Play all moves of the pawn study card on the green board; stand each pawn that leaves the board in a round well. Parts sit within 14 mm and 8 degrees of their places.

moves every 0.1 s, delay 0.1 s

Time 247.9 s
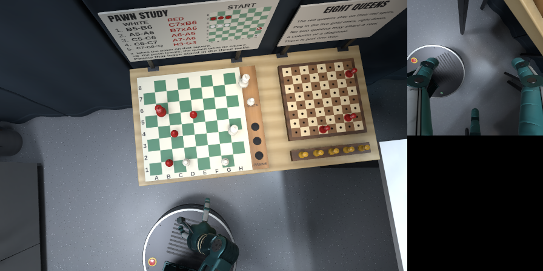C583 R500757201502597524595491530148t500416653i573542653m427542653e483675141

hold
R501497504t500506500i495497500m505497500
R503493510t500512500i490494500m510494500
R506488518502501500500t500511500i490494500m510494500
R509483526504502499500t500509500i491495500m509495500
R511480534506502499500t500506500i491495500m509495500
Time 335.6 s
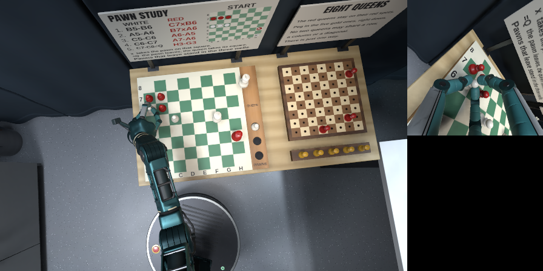C583 R450743305506558581589460523013t500485652i512507652m486508652e481701199

R506492483500501500500
R513492474500503500500
R520493467500504500500
R527494463500505500500
R533496462501507499500
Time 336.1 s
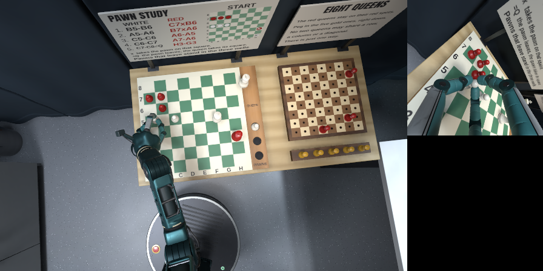C583 R457739292509558581590460519013t500486652i512507652m486508653e485706188

R538497465501508499500
R540498469500508500500
R543499472500509500500
R545500475500509500500
R547500479500509500500
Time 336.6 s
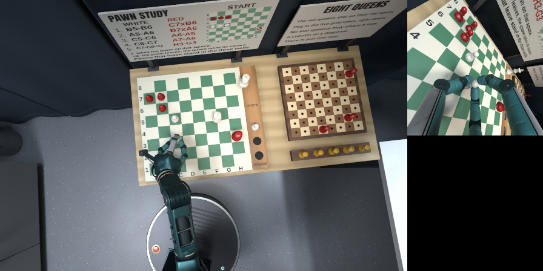C583 R479737274521558579591460505013t500486652i512507652m486508653e491709167

R548500482500510499500
R549501486500510499500
R551502489500510499500i499498500m504497498
R551502493500509500500
R551501497500509500500
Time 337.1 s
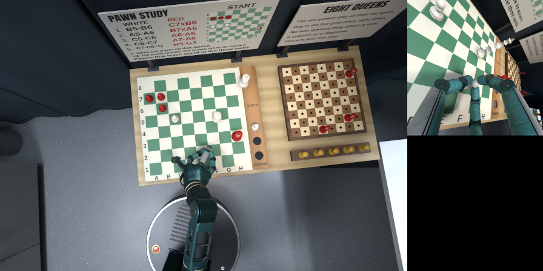C583 R506738265534558574591460489013t500486652i512507652m486508653e490709157

R552501501500509499500
R552502504499508499500i498498499m504497498
R550503510499508500500
R548504514500507500500
R541504515500506499500
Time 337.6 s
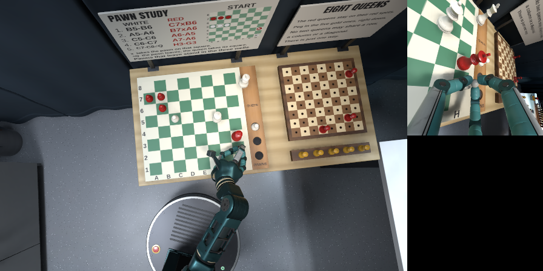C583 R534739268545558568588460476013t500486652i512507652m486508653e492709166

R533504515500504499500
R523504514500502500500
R516504511500502500500
R509504507
R504504504i498498499m503497498
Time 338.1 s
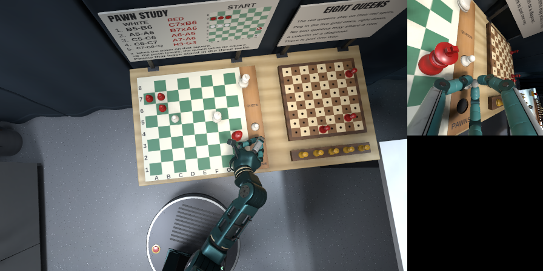C583 R549741275549558565587459471013t500486652i512507652m486508653e500708177

R501502502i498498499m503497498
R500501501i498498499m503497498
R500500500i498497498m503497498
Ri498497498m503497498
Ri499498499m503497498
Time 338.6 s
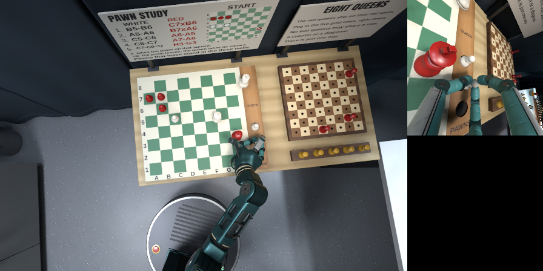C583 R550742276549558565587459471013t500486652i512507652m486508652e500707178

R500501500i499498499m503497498
R500502500i499498499m503497498
R499503500i499498499m503497498
R499504500i499498499m503497498
R500504500i499498499m503497498
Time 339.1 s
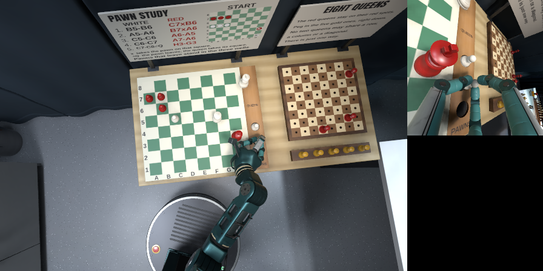C583 R550743276549558565587459471013t500486652i512507652m486508652e500707178

R500504500i499498499m503497498
R500503500i499498500m503497499
R500502500i499498500m503497499
R500501500t500504498i498497499m503497499
Ri498497499m503497498
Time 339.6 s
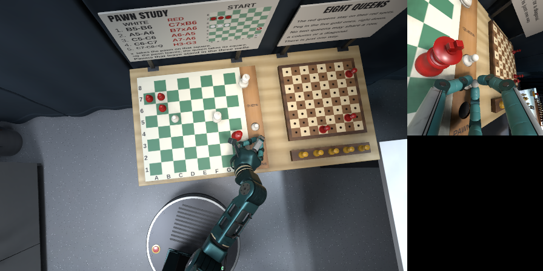C583 R550745276549558565587459471013t500486652i512507652m486508652e500707178

Ri498497499m503497498
Ri498497499m503497498
Rt500503499i499498499m502498499
R500501500t500501500i500499500m501499500
Rt500499500i501500500m499500500
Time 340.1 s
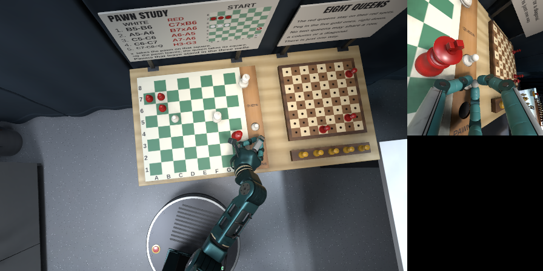C583 R550745276549558565587459471013t500486652i512507652m486508652e500707178

R500501500t500499500i501501500m499501500
Rt500498500i502501500m498501500
Rt500497500i502501500m497502500
Rt500494500i505503500m494503500
Rt500493500i507504500m494503500
Rm496502500
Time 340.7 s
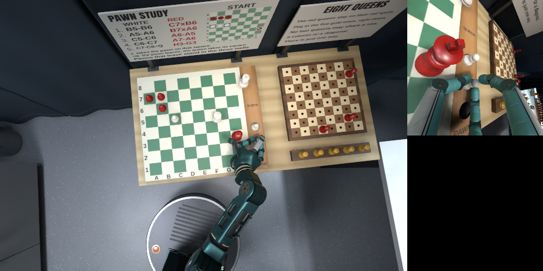C583 R550746276549558565587459471021t500481652i515509652m483510652e500707178

Rt500497500
R499499499
R495495495
R488491490
R477489486501499499500
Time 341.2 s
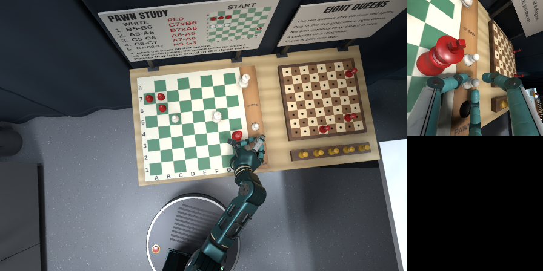C583 R549745275549558565587459471032t500476652i521512653m479512652e499708177

R467488485502498499500
R457489488502497498500
R450491493503496498500
R448493498503495498500
R448494503503494498500
